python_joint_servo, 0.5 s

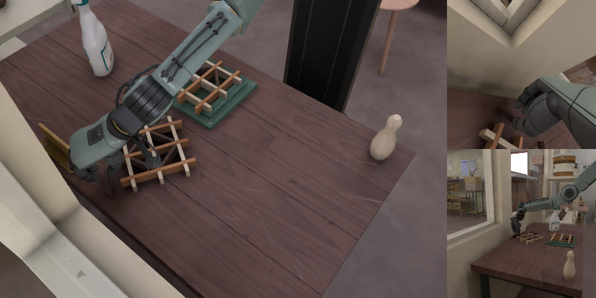R joints 8 38 40 -40 -56 48, 755 -200 47, -12 -21 -97, 73 -68 6, 17, tips 20 38 148, 31 75 150, 8 75 149, -14 49 79. Torso joints 719. Base. Camera 1016 297 777, -50 -33 -80, -53 85 -2
arm.servo_j([0.136, 0.664, 0.692, -0.690, -0.970, 0.835])
arm.gripper.move(0.017)
arm.move_thumb(0.020, 0.038, 0.148)
arm.move_index(0.031, 0.075, 0.150)
arm.move_middle(0.008, 0.075, 0.149)
arm.move_ring(-0.014, 0.049, 0.079)
torso.move(0.719)
base.move(0.000, 0.000, 0.000)

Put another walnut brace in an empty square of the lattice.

arm.servo_j([0.136, 0.708, 0.546, -0.739, -0.892, 0.918])
arm.gripper.move(0.018)
arm.move_ring(-0.014, 0.048, 0.079)
